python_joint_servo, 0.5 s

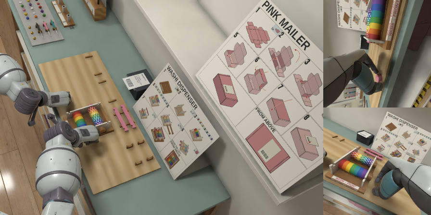R joints 90 46 -93 116 30 -63 87, 664 -71 52, 0 17 -99, 100 1 0, 8, tips 21 38 153, 24 78 155, 8 54 93. L joints 69 44 -79 118 -2 -97 40, 642 218 28, 18 69 -71, -97 25 0, 20, tips 21 -30 153, 23 -86 155, 8 -54 93. Torso joints 476. Base. Camera 403 -839 1388, 39 48 -79, 88 -45 16
right.servo_j([1.578, 0.810, -1.627, 2.031, 0.526, -1.099, 1.522])
right.gripper.move(0.008)
right.move_thumb(0.021, 0.038, 0.153)
right.move_index(0.024, 0.078, 0.155)
right.move_middle(0.008, 0.054, 0.093)
left.servo_j([1.208, 0.766, -1.378, 2.057, -0.035, -1.692, 0.702])
left.gripper.move(0.020)
left.move_thumb(0.021, -0.030, 0.153)
left.move_index(0.023, -0.086, 0.155)
left.move_middle(0.008, -0.054, 0.093)
torso.move(0.476)
base.move(0.000, 0.000, 0.000)

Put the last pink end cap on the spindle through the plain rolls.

right.move_thumb(0.022, 0.038, 0.153)
right.move_index(0.023, 0.078, 0.155)
right.move_middle(0.008, 0.053, 0.093)
left.servo_j([1.206, 0.766, -1.380, 2.054, -0.037, -1.687, 0.704])
left.gripper.move(0.014)
left.move_thumb(0.021, -0.033, 0.153)
left.move_index(0.022, -0.081, 0.155)
left.move_middle(0.009, -0.055, 0.092)
